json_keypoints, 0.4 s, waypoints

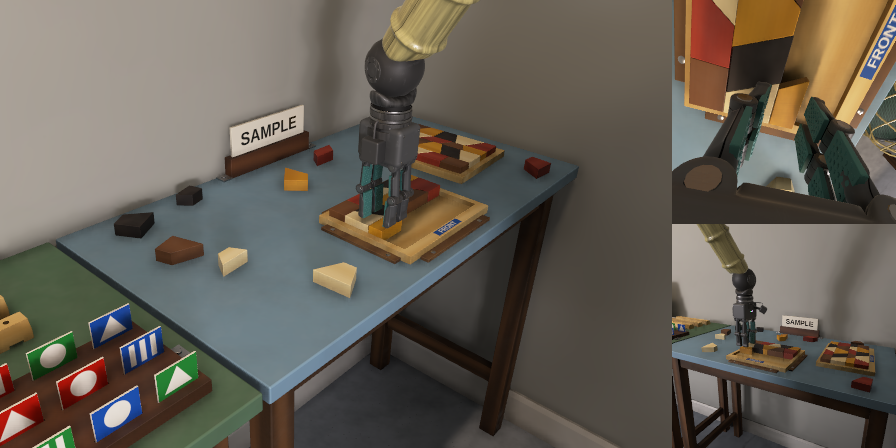R 631 -301 57, 0 0 -100, -92 39 0, 37. Camera 440 600 530, 25 -84 -48, -95 -31 4
{"arm": {"points": [631.1, -300.6, 177.2, 657.1, -311.7, 57.2, 604.7, -289.4, 57.3]}}

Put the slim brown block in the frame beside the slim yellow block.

{"arm": {"points": [650.0, -361.8, 216.1, 677.5, -373.5, 96.1, 622.2, -350.4, 96.1]}}
